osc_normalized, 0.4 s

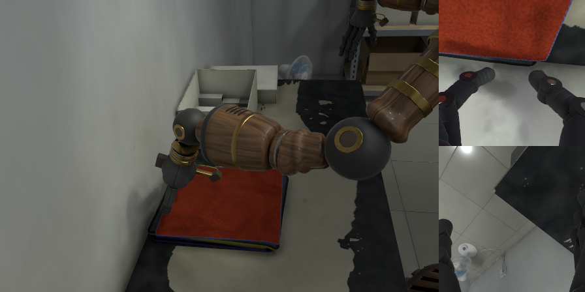R 699 -237 889, 0 0 -100, 0 100 0, 126, tips 0 -75 145, 23 74 147, 0 74 147, -23 74 147. L 506 677 833, 26 23 -94, -72 70 -2, 36, tips 0 27 145, 23 -100 131, 0 -26 147, -23 -101 131. Camera -187 958 1511, 69 -43 -58, -58 -81 -8

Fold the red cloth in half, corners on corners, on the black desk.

[0.000, 0.000, 0.000, 0.000, 0.000, 0.000, -1.00, 0.000, 0.000, 0.000, 0.000, 0.000, 0.000, 0.000, 0.000, 0.000, 0.000, 0.000, 0.000, 0.041, 0.030, -0.078, 0.000, 0.000, 0.000, 0.43, 0.000, 0.000, 0.000, 0.000, 0.000, 0.000, 0.000, 0.000, 0.000, 0.000, 0.000, 0.000]
